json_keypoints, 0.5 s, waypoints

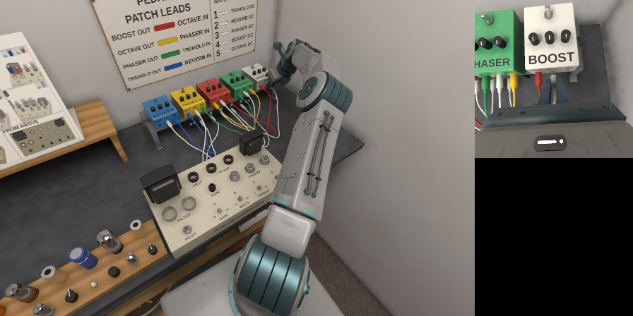R 690 -456 106, 53 4 -85, 7 -100 0, 10. Base. Head -30 50. Camera -10 112 665, 56 -32 -76, -50 -87 0
{"arm": {"points": [626.1, -460.8, 207.1, 688.7, -440.6, 105.6, 690.9, -470.7, 105.5]}, "base": [0.0, 0.0, 0.000], "head": [-0.522, 0.866]}

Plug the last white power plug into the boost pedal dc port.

{"arm": {"points": [640.0, -459.4, 206.8, 703.5, -444.5, 105.6, 704.9, -464.9, 105.5]}}
